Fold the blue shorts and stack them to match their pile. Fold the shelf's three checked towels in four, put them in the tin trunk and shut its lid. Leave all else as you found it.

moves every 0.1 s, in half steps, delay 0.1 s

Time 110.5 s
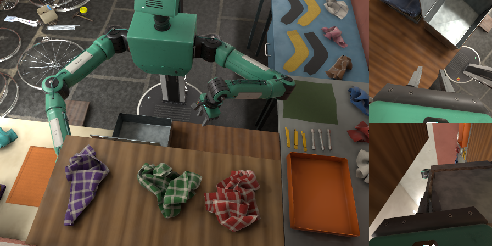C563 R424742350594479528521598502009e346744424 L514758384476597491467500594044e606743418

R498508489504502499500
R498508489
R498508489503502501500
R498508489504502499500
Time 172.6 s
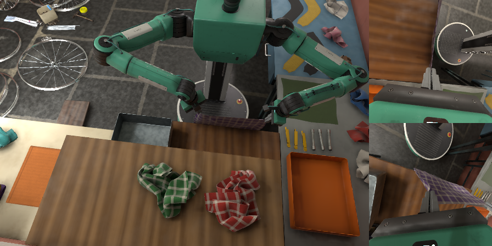C563 R513776406532595506586468540001e413703441 L596782393478596514515489598002e690742426

R492502445491500501500e511500488 L493500447491500501500
R492502445491500501500 L492502445491500501500e483500478
R492500445489500502500 L492502445491500501500
R490502446488500501500 L492502445488500501500
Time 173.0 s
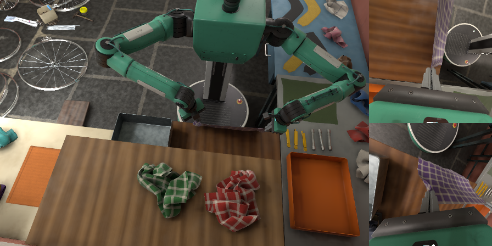C563 R511777394531595500586472542001e416703438 L594782381477597509516495599002e686743422

R490502446490500500500 L491502448488498501500
R490502446491500501500 L492500445489498502500
R492502445491500501500 L492502445491500501500
R493506447491500501500e514502485 L493508447491500501500
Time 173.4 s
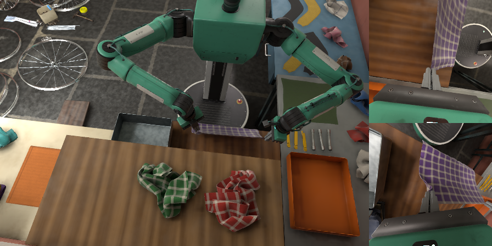C563 R509778382530595494587475544001e417704436 L592783369476597502515502599002e682744418

R492512450491500501500 L492512450491500501500
R491512455491500501500 L493512454491500501500
R493512461493502500500 L493510461493500500500
R495508472496502501500 L495508472
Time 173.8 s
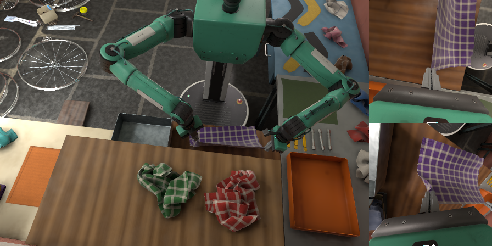C563 R507780371529595488587479545001e420706433 L590786358475597496516508598002e678746414

R495504482496500501500 L496504481496498501500
R497502492
hold
R499498503 L499498503
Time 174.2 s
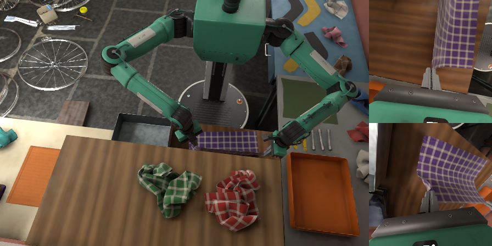C563 R507782366529595485587480545001e421707431 L590787353475597494515510598002e676747413

hold
hold
hold
R499502506497500502500 L498502508496500501500
R497508509495498503500 L498506518491498501500
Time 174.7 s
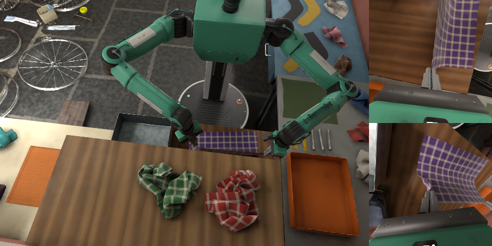C563 R507782366529595485587480545001e421707431 L590787353475597494515510598002e676747413

R496514515491498504500 L499510530487496502500
R494520519486498505500 L498514536483494504500
R495522521486496505500 L496516537482494505500
R495522521487496506500 L497518538481494504500
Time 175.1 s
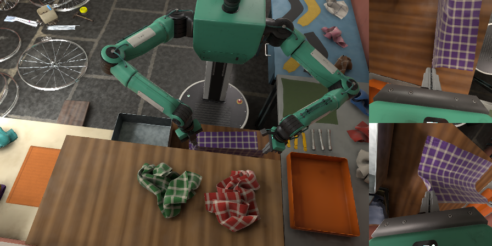C563 R506785368526594479587486547001e420707433 L589790358473595484512519597002e681748417

R497522524486498507500 L499518537481494504500e526500531
R498520528485498506500 L500516536481494504500
R498522533485498506500 L499516537479496505500
R498522533485498506500 L499516537479498505500
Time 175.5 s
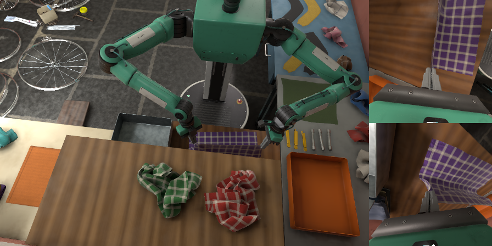C563 R505790373523593470586495550001e418708434 L589794366471591470507533594002e687749425

R499522534486498507500e498504501 L501518538479498505500
R499522534486500507500 L500518536479498505500
R499524534485500506500 L500518536479498505500
R499526534485500506500 L501520533479498502500
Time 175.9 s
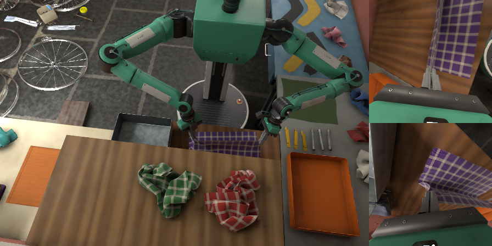C563 R505795380519590460586505551001e417709435 L589798373468584456504548588002e692750432

R500528532486500505500 L500526532482498502500
R500532529489500505500 L499528527482498502500
R499534527489502505500 L501528526482498502500
R501532526486502505500 L501530526483500504500
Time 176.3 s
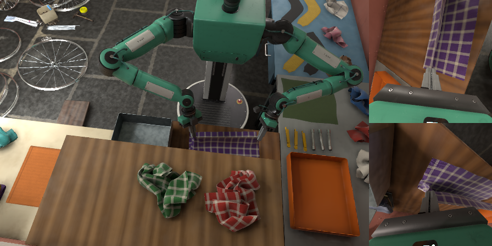C563 R506801386515586451586513550001e416716435 L589803380467576444501560580002e695753439

R501532526488500503500 L501530526485500503500
R501534526491500504500 L501528526487500502500
R500534522491500504500 L500526522488500501500
R498530516491500501500 L501524519491500501500
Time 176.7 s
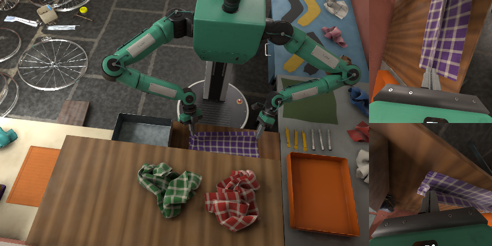C563 R506809391513582444585520548001e416725434 L589810385466569436500568573002e696757444

R498522511 L500520514494500502500
R498514508496500501500 L501512509496498501500
L501506504
R499502503
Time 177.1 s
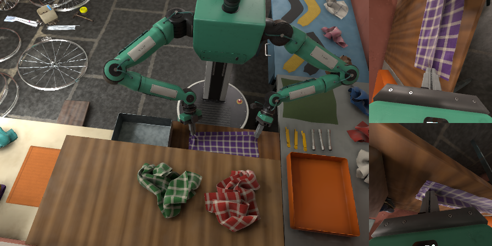C563 R506814394512579440585523547001e416731435 L589814388465565433499572570002e697760447

hold
hold
R499500506 L500498507
R499500506498502501500 L501500512
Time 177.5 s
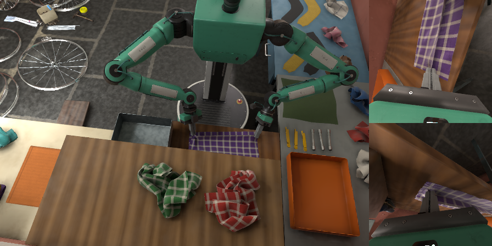C563 R506815394512579440585523547001e416731434 L589815388465565432499572570002e696760447

R499502506496502501500 L502500513502500499500
R500502507496500501500 L502500513
R498502508 L499500513
R497500507498500501510 L499500513500500500510
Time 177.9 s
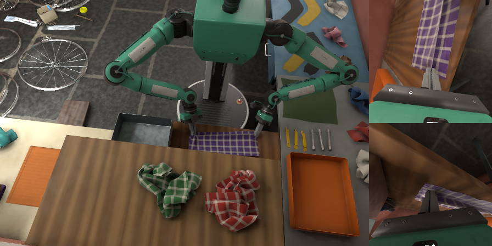C563 R506815395511578438585524546001e416733435 L590815391466566433499571570002e697760448

R498500504498500501508 L501498509500500500507
R499498503497500499504 L502496506500500500504
R499496503 L499494503
R499496503500500500510 L499492503500500500508
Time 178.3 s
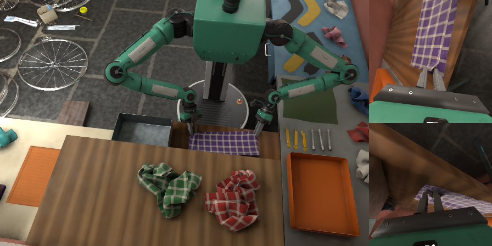C563 R506815396511577437585525546016e416734435 L590815392466566433499571571016e697760448

R499496503 L501492502
R501496504 L501492502
R501492509502500499500 L507494503503500501500
R501488512504500499500 L517496503504500499500
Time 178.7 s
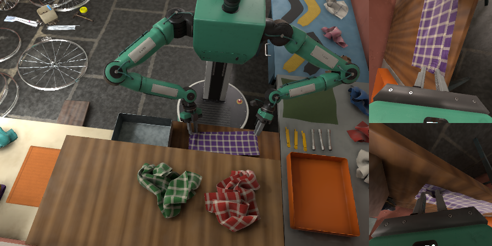C563 R506815396511577438585525546025e416733435 L590814392466566433499571571024e698759448

R502484518507500500500 L529496504506500498500
R503480522509500499500 L539494505509500499500
R505476521511504498500 L534488501512498499500
R506472515514508495505 L523482499516494499505
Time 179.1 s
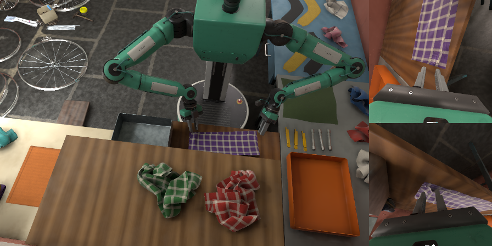C563 R507811400512581442586521547025e416730435 L597813392466570437499566575024e701752451

R507468507518514495500e508464490 L511476495521490498500e504488495
R507466503522516493503e509458489 L504470492522488500503e493488478
R508464502522518493500e509462492 L500468493523486499500e489490466
R509462503522518493504 L497466492523486499504
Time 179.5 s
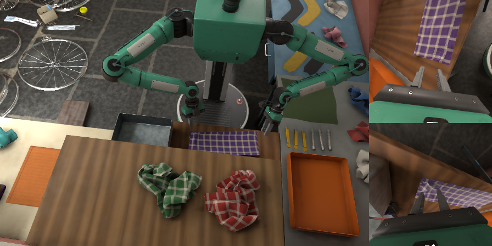C563 R508805401510587452591511540032e417723434 L600808391471579446494555584032e702747450

R509460503522518493500 L498466494523486499500
R509462503523518494500 L498468494523486499500
R509466503522516493500 L499470496522488497500
R508470504517514493504 L498472497518490498504
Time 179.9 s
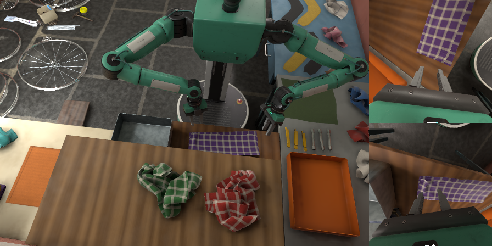C563 R510797401509594466596501529036e418717432 L599801389478588458485539591036e699746444

R504476502514510495500 L498478497513492498500
R502484503511506498500 L499484498510494500500
R502492503
R499496503500502500500
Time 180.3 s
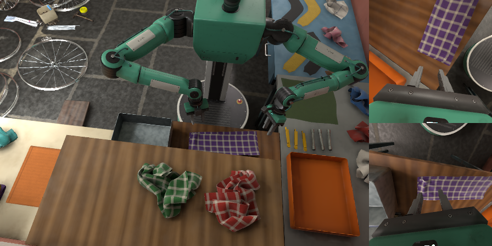C563 R511793401510596474597496522040e419714432 L599797388480592466481531593040e697746439

L498498501
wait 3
R498500501
hold
hold
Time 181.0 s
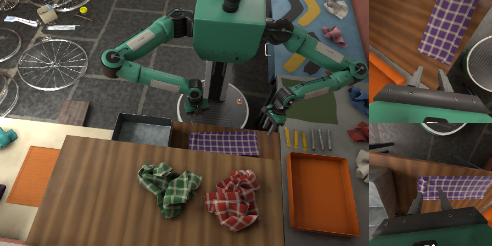C563 R511792401510596474598496521040e419714432 L599797388480592466481531593040e697746439

hold
R511506495503502501503
R525514488506504501507
R540520480508508502500
R550526473511510502512
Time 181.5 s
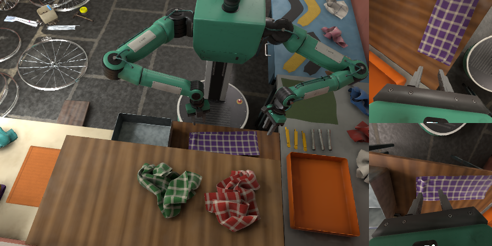C563 R514794400509597476598496520040e422715429 L599797388480592466481531593040e697746439

R555530470511510502500e570516450
R556530472511510502514
R554528473511510502500
R554528473512510504505
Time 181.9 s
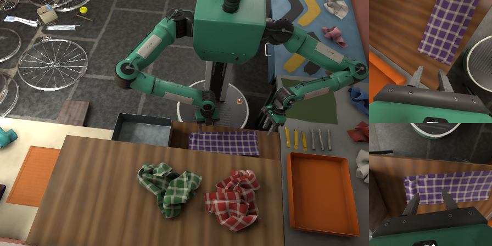C563 R525801393505599484599496512058e436718419 L599797388480592466481531593040e697747439

R553528471512510504500
R553528471511510502505
R554528473511512502500
R552528474509510503500
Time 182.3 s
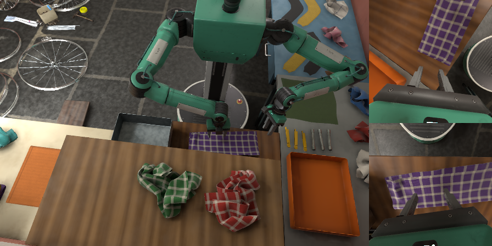C563 R537807386502600493600498504068e450724412 L599797388480592466481531593040e697747439

R541530479508508502500
R527532486506506501500
R511530495
R502524499499500498503
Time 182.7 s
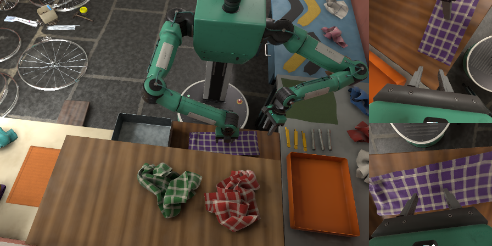C563 R546814381500600500600500498068e462730408 L599797388480592466481531593040e697747439

R498512501
hold
hold
hold
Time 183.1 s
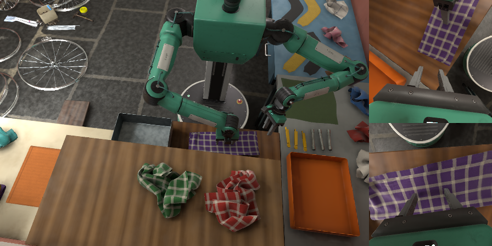C563 R547818381500600500600500498071e463732408 L599797388480592466481531593040e697747439

hold
R497500502
R498504501
R498506501
R499506503
R499504503
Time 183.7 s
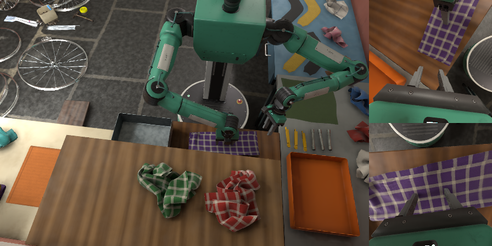C563 R546819381500600500600500498071e463733408 L599797388480592466481531593040e697747439

R498504501
R498506501
R498506501500500500497
R498508501500500500490
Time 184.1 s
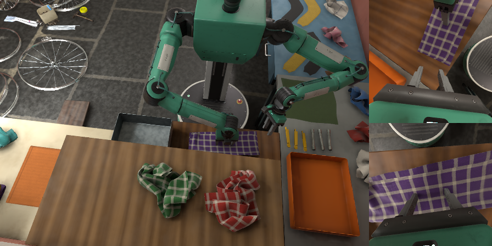C563 R547820381500600500600500497071e463733408 L599797388480592466481531593040e697747439

R498506501500500500490
R498506504500500500495
hold
hold
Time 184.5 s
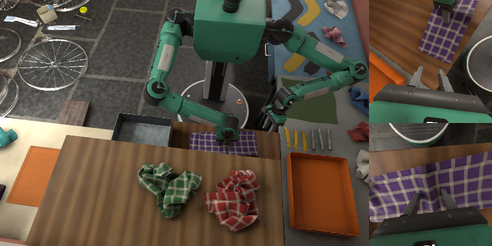C563 R547820381500600500600500497056e464733408 L599797388480592466481531593040e697747439

R498504504
R498504504500500500490
R498504504500500500490
R499506503500500500495
hold
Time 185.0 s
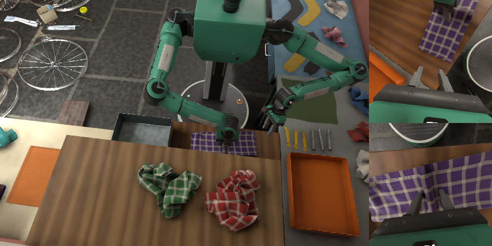C563 R546820381500600500600500497047e463733408 L599797388480592466481531593040e697747439

hold
R498504504
R498504504500500500490
R498504501500500500490
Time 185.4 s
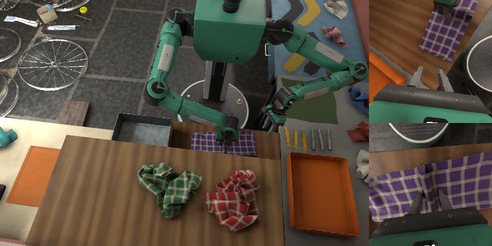C563 R546820381500600500600500497033e464733408 L599797388480592466481531593040e697747439

R498506501500500500496
hold
R498504504
hold
R499506503500500500490
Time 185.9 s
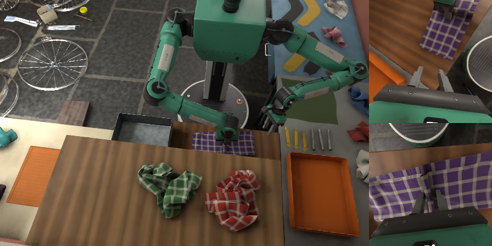C563 R547820381500600500600500497029e464733408 L599797388480592466481531593040e697747439

R498506504500500500490
R498504504500500500495
hold
R499506503
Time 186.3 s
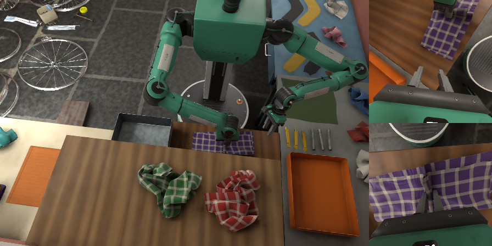C563 R546820381500600500600500497015e463733408 L599797388480592466481531593040e697747439

hold
R499504503500500500493
R499504503500500500493
R499506503500500500494
R499506503500500500494
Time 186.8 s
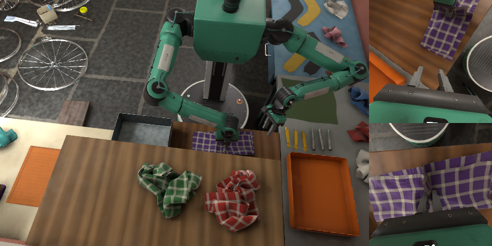C563 R546820381500600500600500497011e464733408 L599797388480592466481531593040e697747439

R499504503
hold
hold
R499506503
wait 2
R499492503
R497478502
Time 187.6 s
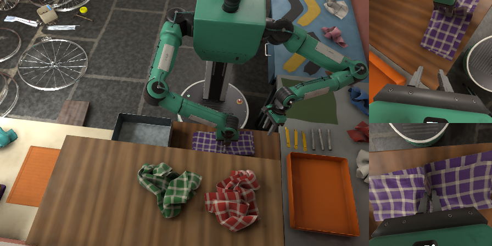C563 R546820381499600500600501497008e464733408 L599797388480592466481531593040e697747439

R497458502
R497442502502500499500
R497436502
R497434499
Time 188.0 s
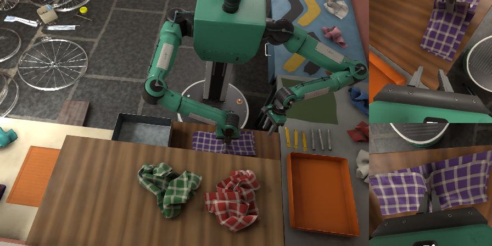C563 R546812381500600500600500497008e462729408 L599797388480592466481531593040e697747439

R496436501
R494438499
R487440499499502498500
R482440498499504498500
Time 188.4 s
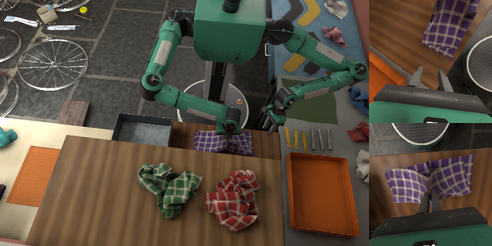C563 R545799381500600500600500498007e460722408 L599797388480592466481531593040e697747439

R479440497500506500500
R481440496502506499500
R476442497500506500500
R472448498500506500500
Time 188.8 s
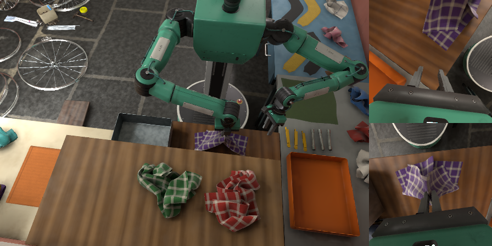C563 R542786380501600500600499494007e455715410 L599797388480592466481531593040e697747439

R459460497500508500500e473472514
R449472496500508500500e465480516
R447480497500506500500
R453484498500506500500
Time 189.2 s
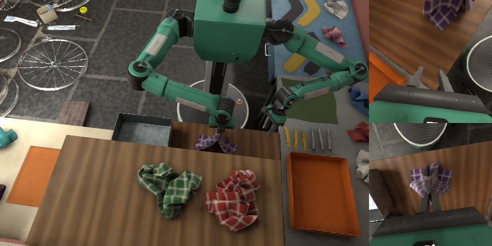C563 R534777378501600500599499488007e448709414 L599797388480592466481531593040e697747439

R464486500
R476490500501504502500
R487494502
hold
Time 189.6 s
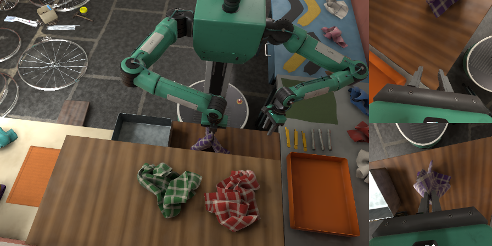C563 R526775378500600500599500485007e442708417 L599797388480592466481531593040e697747439

hold
hold
hold
hold
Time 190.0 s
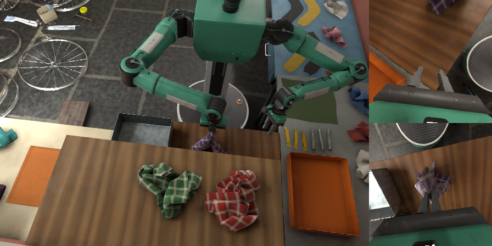C563 R525774378500600501599500484007e442708417 L599797388480592466481531593040e697747439

hold
R498498501499500498500
hold
hold
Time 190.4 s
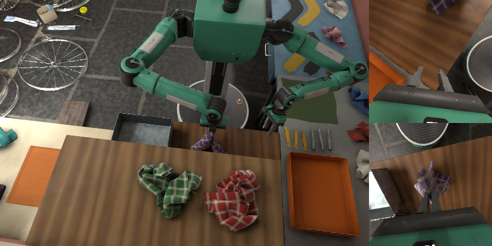C563 R525774378500600500599500484007e442708417 L599797388480592466481531593040e697747439

hold
hold
hold
hold
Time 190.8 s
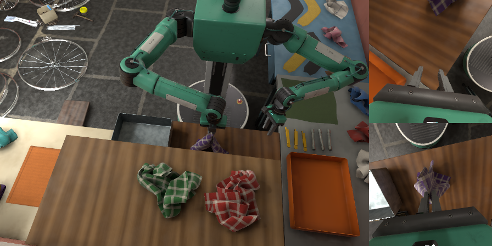C563 R525774378501600500599500484007e442708417 L599797388480592466481531593040e697747439

hold
hold
hold
hold
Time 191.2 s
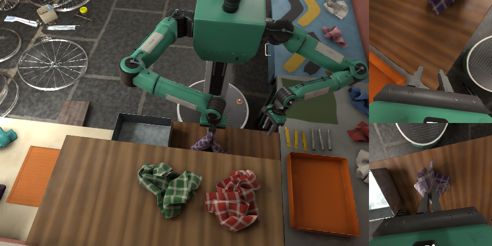C563 R525774378501600500599500484007e442708417 L599797388480592466481531593040e697747439

hold
R498492504500506500500 L497492499502502503503
R499484506500514500500 L495486496503506508508
R500474510500522500500 L493476493505512514500
